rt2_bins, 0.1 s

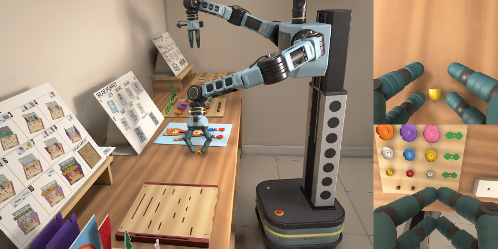R 540 -225 1126, -3 0 -100, -9 -100 0, 0, tips 19 -5 130, 19 8 130, -19 7 130, -19 -7 130. L 555 422 807, 6 46 -89, 99 -12 0, 23, tips 19 20 131, 19 -20 131, -19 -19 131, -19 19 131. Base. Camera 549 1512 1343, 4 -93 -37, -100 -1 -7

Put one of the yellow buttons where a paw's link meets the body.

0 128 128 128 128 128 128 255 128 128 128 128 128 128 128 128 128 128 128 128 128 127 129 145 126 128 201 128 128 128 128 128 128 128 128 128 128 128 128 128 128 128
